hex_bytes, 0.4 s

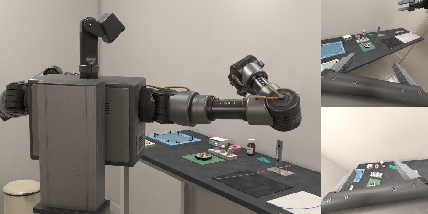R 355 261 1820, 32 29 90, 84 35 -41, 110. L -194 357 2007, 92 40 -1, -5 9 -100, 110. Camera 1477, 0 18 98, 100 -2 0

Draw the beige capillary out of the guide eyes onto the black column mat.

56D97A9725936338B19F78018008017FF800800000
